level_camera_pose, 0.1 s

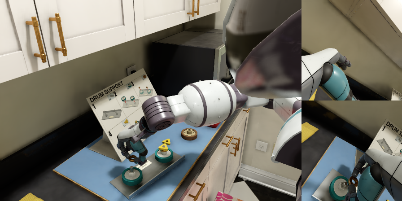R -87 571 690, 2 100 0, -73 1 68, 11, tips 24 35 133, 26 78 136, 9 55 79. L -375 436 367, 25 22 94, 92 25 -30, 119, tips 21 13 152, 30 -130 154, 6 -130 154. Camera 1591, -2 44 90, 100 4 0
R478643422502600500427501568011t500500500i500500500m500500500 L406609342525522594592525470119t500500500i500500500m500500500

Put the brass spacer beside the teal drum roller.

R477648421502600501427501568000t500505498i501493497
